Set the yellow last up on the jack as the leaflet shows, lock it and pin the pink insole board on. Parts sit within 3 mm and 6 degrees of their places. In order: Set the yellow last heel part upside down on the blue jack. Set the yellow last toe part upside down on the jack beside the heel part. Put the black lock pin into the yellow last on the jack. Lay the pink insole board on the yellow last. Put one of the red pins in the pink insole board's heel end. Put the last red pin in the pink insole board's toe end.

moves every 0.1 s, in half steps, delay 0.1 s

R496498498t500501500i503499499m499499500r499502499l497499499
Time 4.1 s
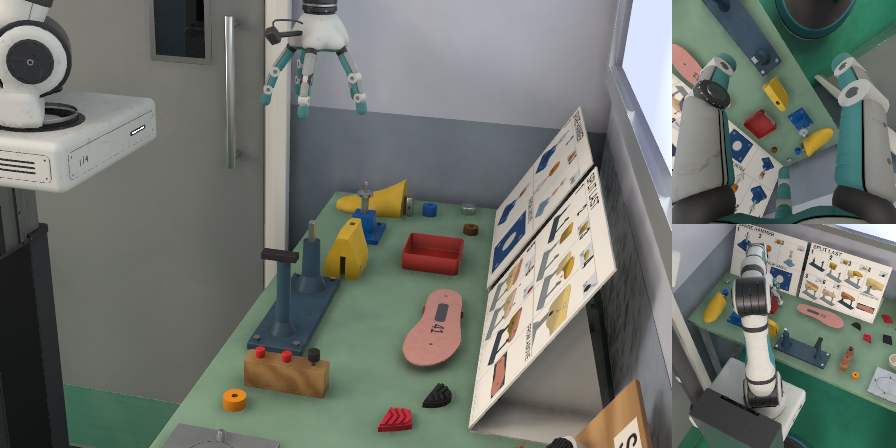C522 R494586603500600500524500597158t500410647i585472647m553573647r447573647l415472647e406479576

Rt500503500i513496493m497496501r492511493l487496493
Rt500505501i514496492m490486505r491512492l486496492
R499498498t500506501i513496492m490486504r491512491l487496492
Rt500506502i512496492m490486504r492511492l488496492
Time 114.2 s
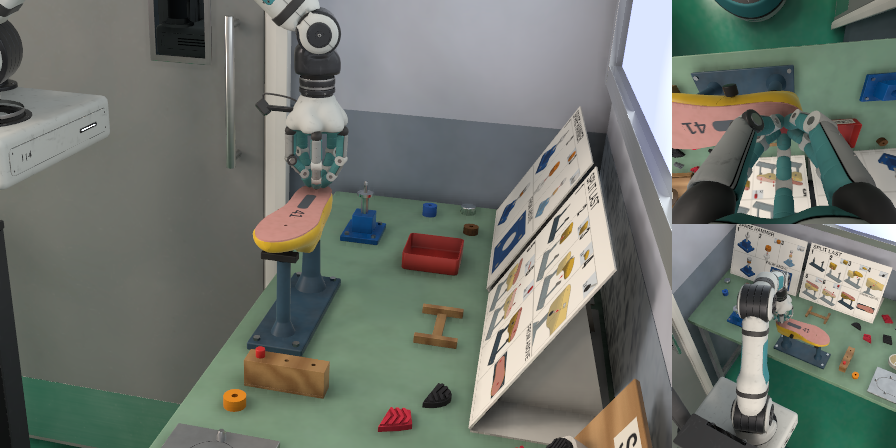C522 R495617584502600501595498531007t500489646i511497646m507509646r493509647l489497646e413493576

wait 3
Rt500514491i481506486m487484487r514483486l520507487
Rt500499500i499500500m500499500r500499500l501500500
Ri501500500m500501500r500501500l499500500
hold
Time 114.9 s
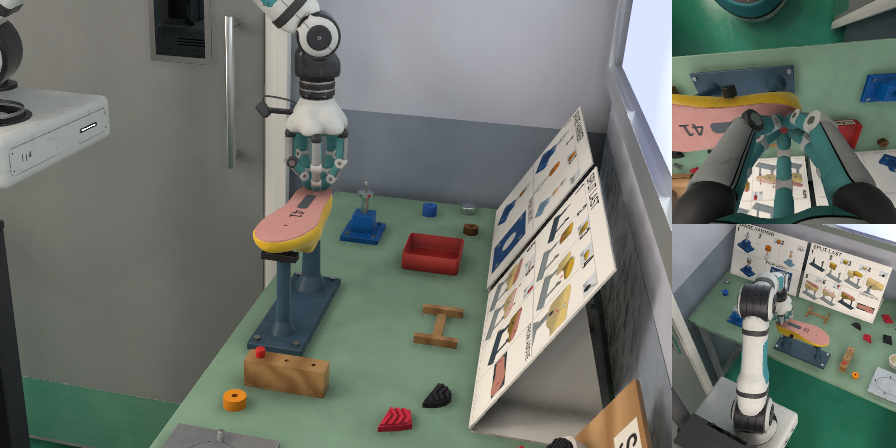C522 R495618584502600501595498531010t500487647i512496646m508510647r492510648l488496647e413493576

Rt500500499i500500499m500500499r500500499l500500499
Ri500500499m500500499r500500499l500500499
Rt500495499i504499499m502504499r497503499l496499499
Rt500493500i506498500m503505499r496505499l494498499
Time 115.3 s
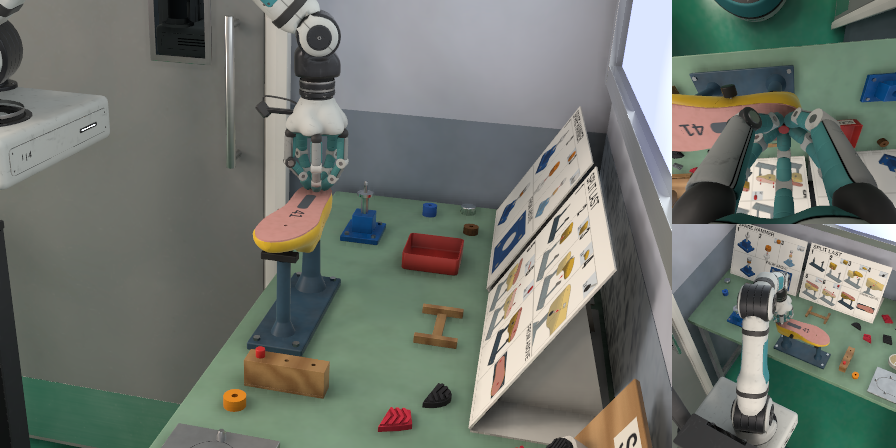C522 R495618584502600501595498531013t500485646i514496646m509512646r491512647l486496646e413493576

Rm503505500l494498500
Rt500498501i503499501m502503501r498503500l497499501
Ri501499501m501501501
hold
Rr501500500
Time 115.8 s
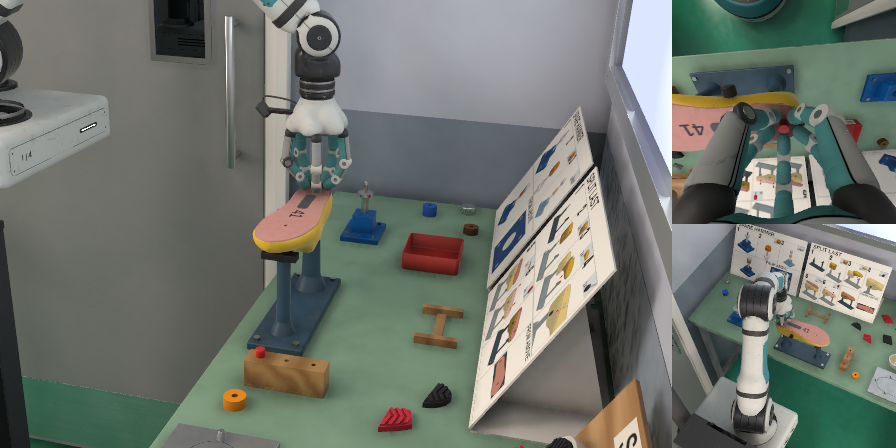C522 R495618584502600501595498531024t500480647i519494647m512516647r489516646l481494647e413493576

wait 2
R496482498
R497466495
R491454477
R487452453
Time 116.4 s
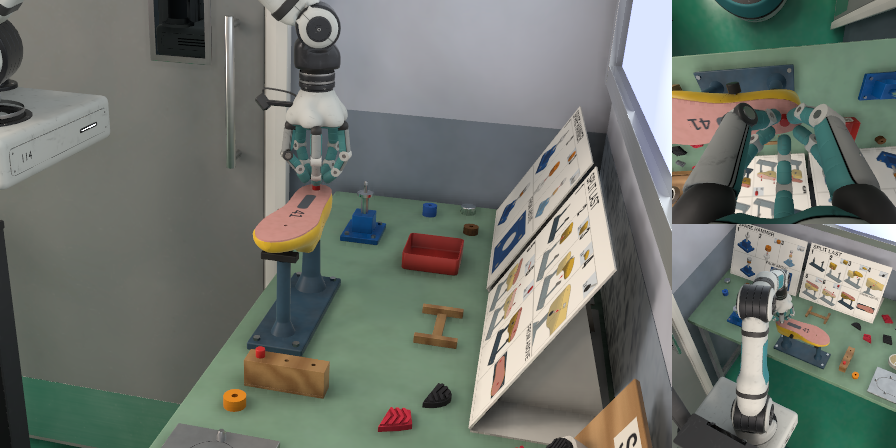C522 R495614583502600501595498531023t500480647i519494647m512516647r489516646l481494647e411492576

R482458425
R477470404
R476480395
R473488395498500501500
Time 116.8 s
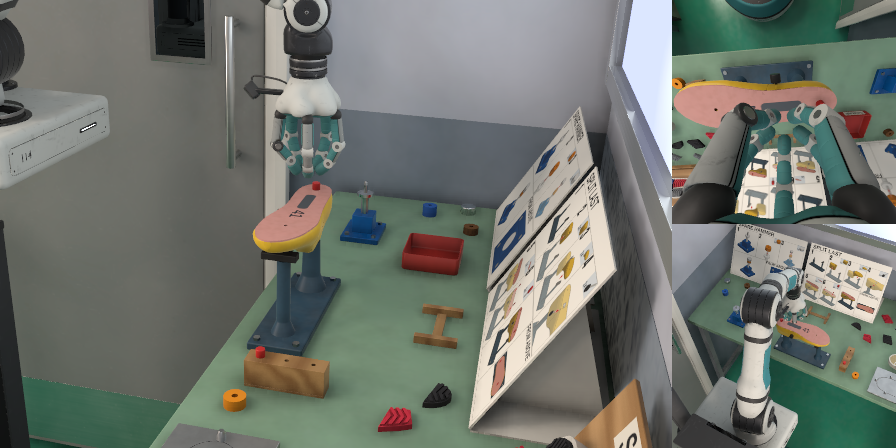C522 R490605563502600501595498531023t500480647i519494647m512516647r489516646l481494647e404487568

R473496395
R475502393
R475508393
R474514396498500501500
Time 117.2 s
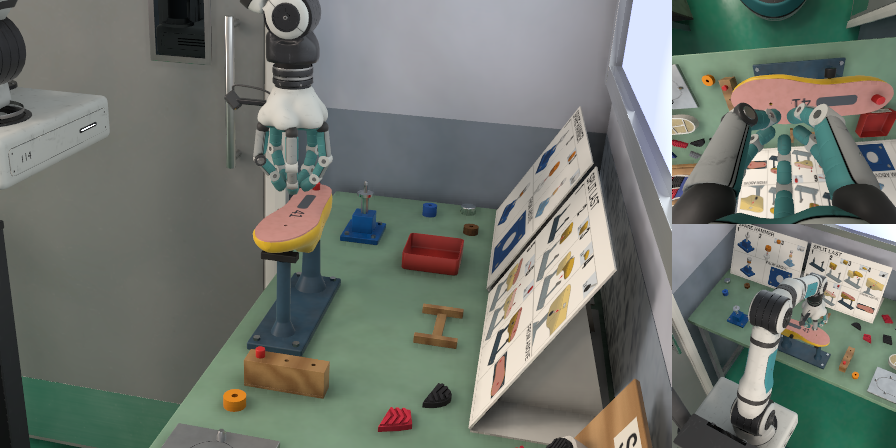C522 R486606544502600501595498531023t500480647i519494647m512516647r489516646l481494647e402487563

R475522398
R475528398498500501500
R477540404
R479554410
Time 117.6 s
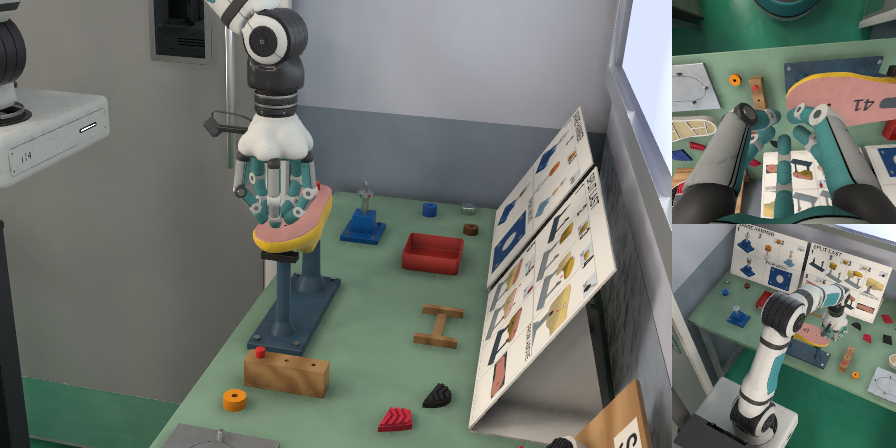C522 R481611522501600501595499531023t500480647i519494647m512516647r489516646l481494647e403489554

R481570423
R484582438
R491592462
R495596482
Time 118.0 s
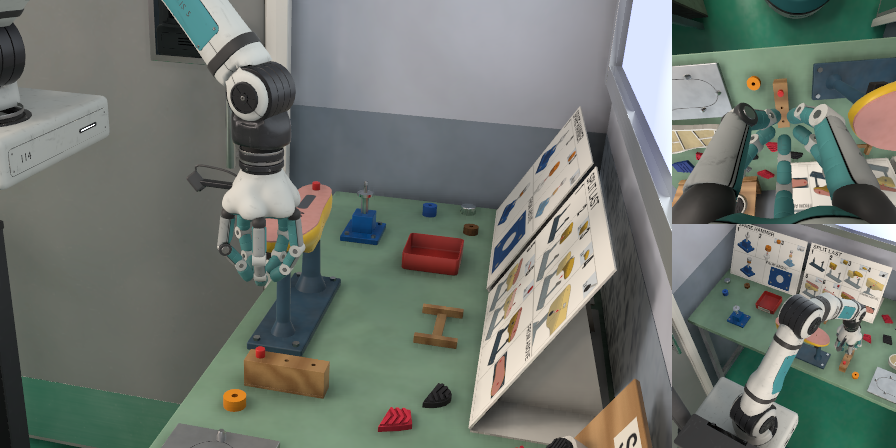C522 R477630506500600501595499531023t500480647i519494647m512516647r489516646l481494647e412498542

R498582497
R498562504
R499544506
R498532504
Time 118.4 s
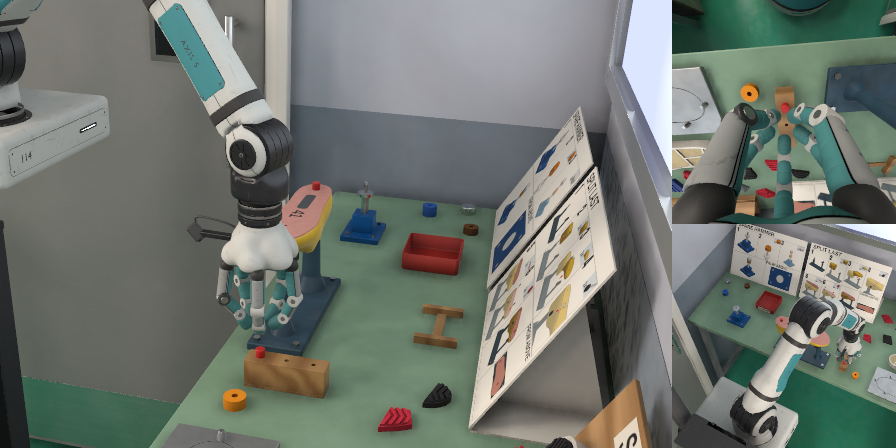C522 R477645506501600500595499531023t500480647i519494647m512516647r489516646l481494647e418506539

R498516501500500500500
hold
hold
R497498499
R497502499
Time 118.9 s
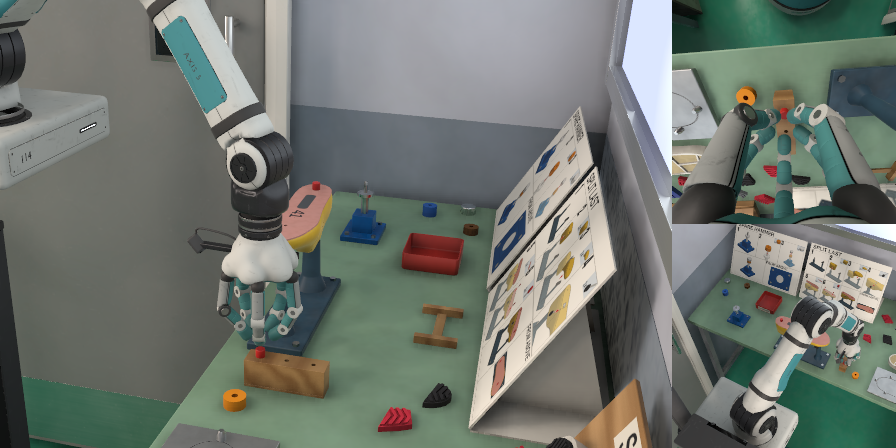C522 R477647506500600500595500531023t500480647i519494647m512516647r489516646l481494647e419507538

R498512501
R498524501498500501500
R498528501
R498524501
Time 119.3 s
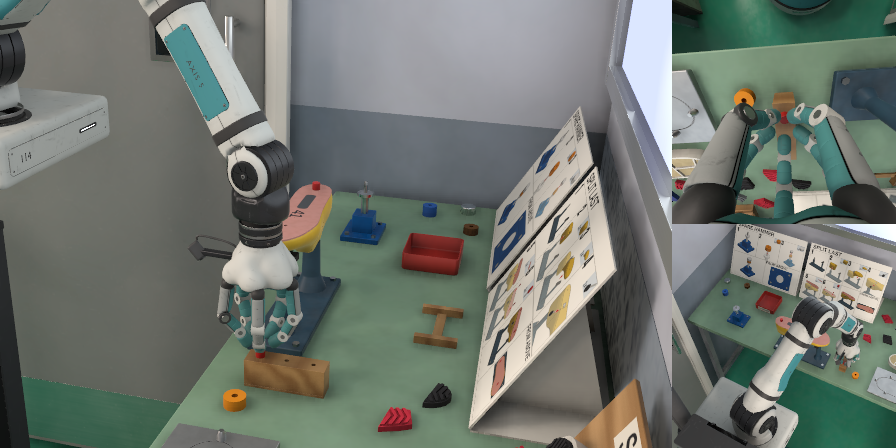C522 R477651506500600500595500531023t500480647i519494647m512516647r489516646l481494647e420509538

R498518501
R497514499
R497508499
hold
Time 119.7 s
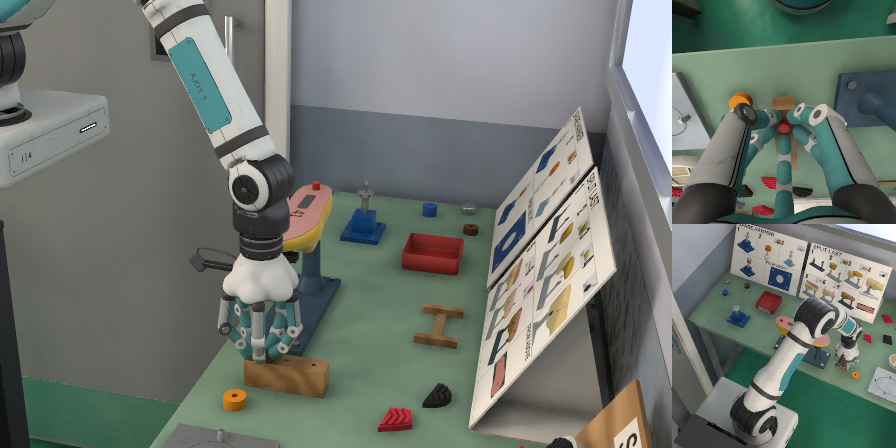C522 R477655506500600500595500531023t500480647i519494647m512516647r489516646l481494647e422512537

hold
Rt500504500i497501500m498497500r501497500l504501500
Rt500505500i495502500m497496500r502496500l505501500
Rt500505500m497496500l505501500
Rt500505500i495502500m497496500r503496500l501500499
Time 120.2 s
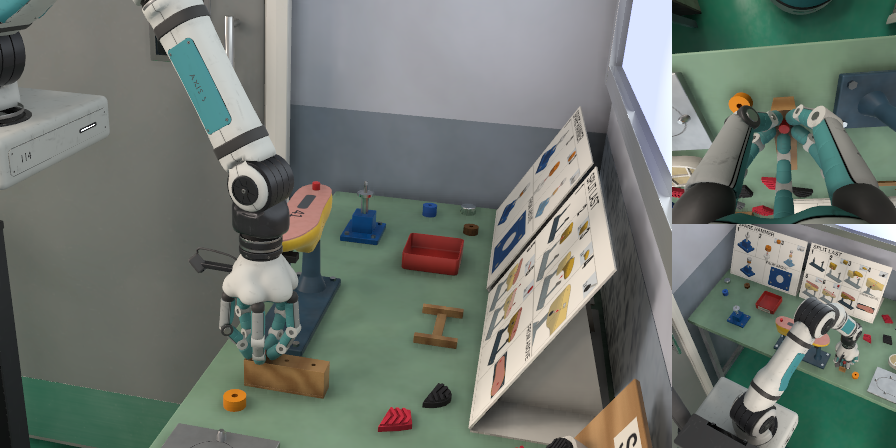C522 R477655506500600500595500531017t500484647i516495647m510514647r490514646l483494648e423512537

Rt500505500i495502500m497496500r503496500
Rt500505500i495501500m497496500r503496500
Rt500502499i498501499m499498499r501499499l503501499
Rt500512492i483505489m490485489r510486489l517506491
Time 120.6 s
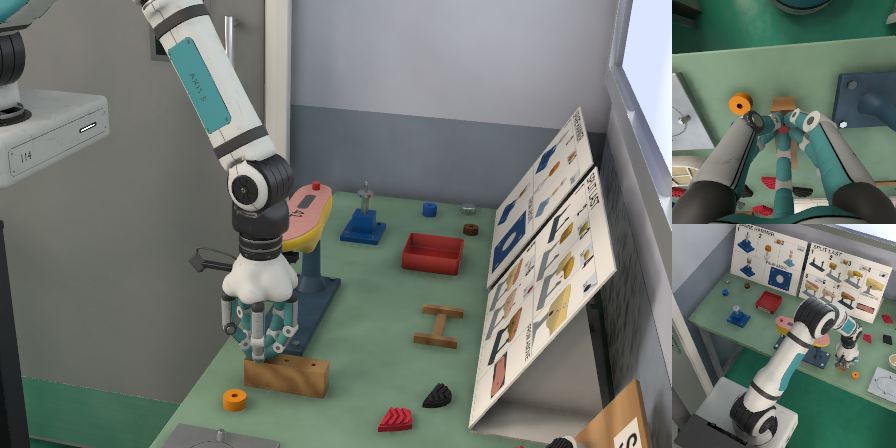C522 R477655506500600500595500531011t500487648i512496648m508511648r491511648l484494647e423512537

R500500500t500522484i471509476m483475476r518475476l530510479
R500496500t500528479i465511468m479470468r522470468l533511471
Rt500526480i466511469r522471470l531510473
Ri467511470m480471470r522472470
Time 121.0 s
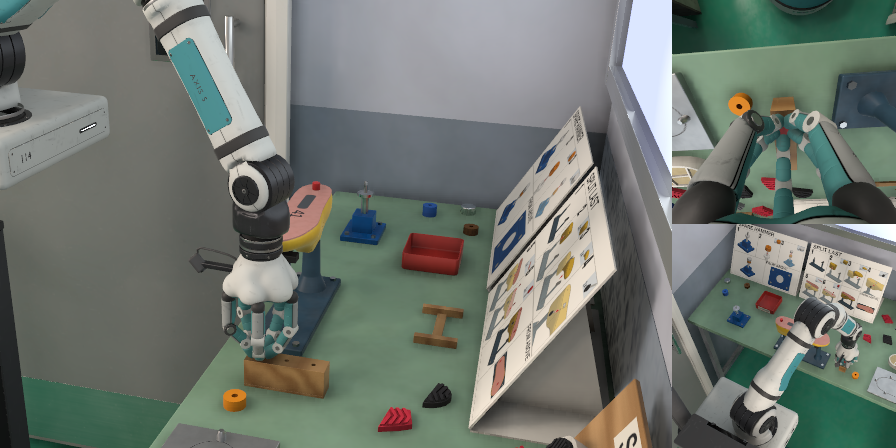C522 R477655506500600500595500531007t500489646i510497646m506509646r492509645l489496644e423512537

hold
hold
R499478498
R497456499
